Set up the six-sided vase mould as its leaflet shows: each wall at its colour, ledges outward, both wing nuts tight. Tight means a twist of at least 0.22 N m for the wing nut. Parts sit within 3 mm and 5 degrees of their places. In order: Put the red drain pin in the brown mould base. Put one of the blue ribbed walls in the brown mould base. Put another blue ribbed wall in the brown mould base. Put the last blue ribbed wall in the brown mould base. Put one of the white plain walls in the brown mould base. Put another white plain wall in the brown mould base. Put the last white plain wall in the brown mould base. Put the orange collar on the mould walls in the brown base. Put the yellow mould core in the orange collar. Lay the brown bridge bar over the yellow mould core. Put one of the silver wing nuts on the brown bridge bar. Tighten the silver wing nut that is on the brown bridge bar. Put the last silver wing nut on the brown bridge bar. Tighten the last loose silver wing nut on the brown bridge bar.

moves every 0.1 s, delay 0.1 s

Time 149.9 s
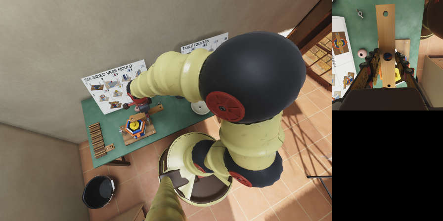C565 R464675327500600506542506409038e523531279

R446501485
R458505489
R473509492
R488507496
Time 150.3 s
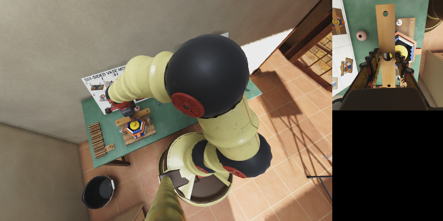C565 R448677323499600505542505409038e513534282

hold
hold
hold
hold
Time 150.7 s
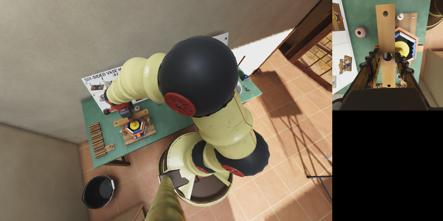C565 R447678323498600505542506409038e512535282

R500499499
hold
hold
R501498499
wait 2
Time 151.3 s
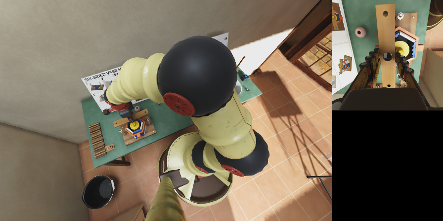C565 R446678322498600505542505409038e512535282

R505500491
R508501483
R511501478
R510499480
R507499487
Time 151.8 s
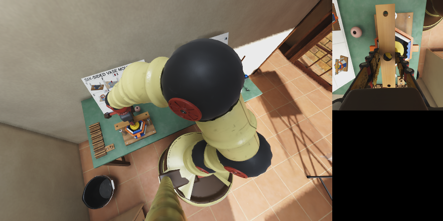C565 R449679316498600506542506409038e515534279

hold
R501499500499500500500
hold
hold
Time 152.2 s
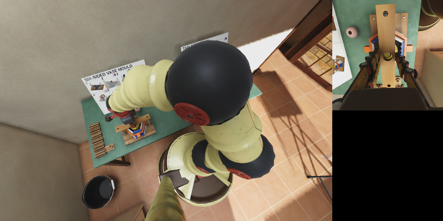C565 R450679315498600505542505409038e515534278

hold
hold
hold
R502498499
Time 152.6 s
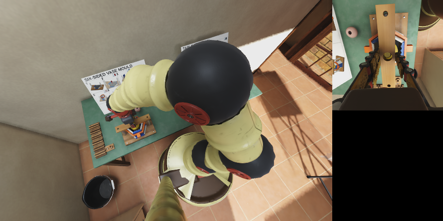C565 R450679314498600505542505409038e515533278

hold
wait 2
R501499500
R501501500
R501504500
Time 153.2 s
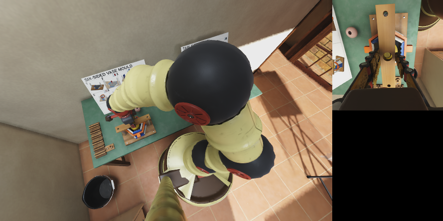C565 R450679315498600505542505409038e515534279

R501505499
R501505499
R501504499
R502504499
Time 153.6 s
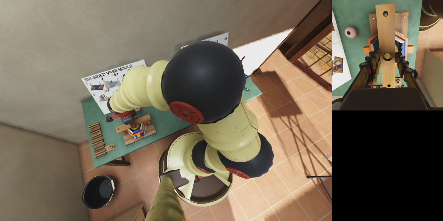C565 R450682315498600505542505409038e513535279

R502504499
R502505499
R501505500
R501504500
